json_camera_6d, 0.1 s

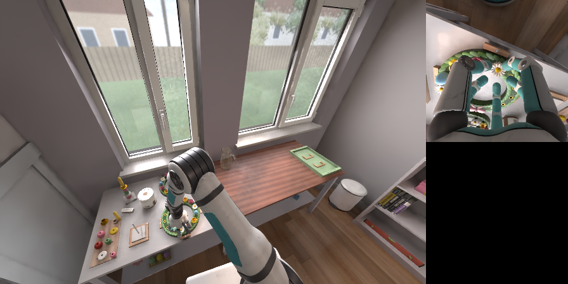R -190 505 840, 0 82 57, -98 -11 15, 39, tips 0 -28 146, 27 -8 146, 16 22 145, -16 21 145, -25 -9 145. Camera 964, 0 -82 -57
{"arm": {"position": [-0.190, 0.505, 0.840], "rotation": [-0.185, 0.565, -0.804, -0.983, -0.106, 0.151], "gripper": 0.039, "thumb": [0.000, -0.028, 0.146], "index": [0.027, -0.008, 0.146], "middle": [0.016, 0.022, 0.145], "ring": [-0.016, 0.021, 0.145], "little": [-0.025, -0.009, 0.145]}}

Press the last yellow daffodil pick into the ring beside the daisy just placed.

{"arm": {"position": [-0.173, 0.473, 0.836], "rotation": [-0.133, 0.569, -0.811, -0.991, -0.075, 0.110], "gripper": 0.043, "thumb": [0.000, -0.029, 0.147], "index": [0.028, -0.009, 0.147], "middle": [0.017, 0.024, 0.146], "ring": [-0.017, 0.023, 0.146], "little": [-0.028, -0.010, 0.146]}}
